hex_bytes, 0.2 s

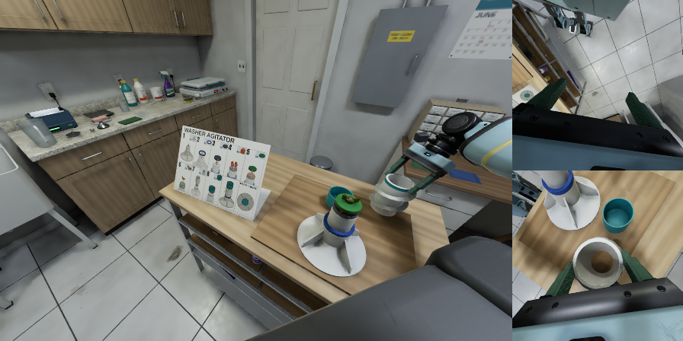R 486 378 435, -49 87 -9, -19 0 98, 81. L -332 140 16, 0 100 0, -96 0 -30, 110. Base. Head -17 37. Camera 564, 0 60 80, 100 0 0

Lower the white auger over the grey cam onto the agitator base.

9717FD5A98008008005A9800800800800800800000800800800800800
